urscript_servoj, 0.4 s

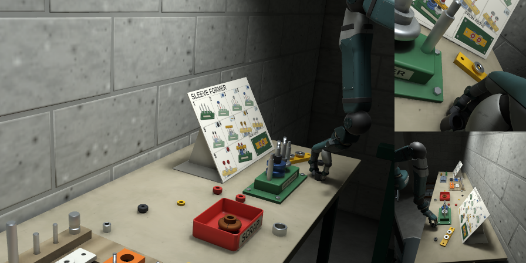R joints 45 64 131 -52 0, 338 -261 20, 0 0 -100, 70 -71 0, 20, tips 16 26 125, 24 61 126, 6 61 126. Torso joints 843. Base. Camera 268 1162 555, 32 -90 -29, -93 -35 6
servoj([0.7935, 1.1187, 2.2790, -0.8993, -0.0008])
rq_move(202)
set_thumb([0.016, 0.026, 0.125])
set_index([0.024, 0.061, 0.126])
set_middle([0.006, 0.061, 0.126])
set_torso([0.843])
set_base([0.000, 0.000, 0.0000])

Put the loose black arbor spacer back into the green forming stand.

servoj([0.7937, 1.0826, 2.3032, -0.8880, -0.0010])
rq_move(241)
set_thumb([0.017, 0.038, 0.122])
set_index([0.023, 0.056, 0.124])
set_middle([0.006, 0.054, 0.123])
set_base([0.000, 0.000, 0.0001])
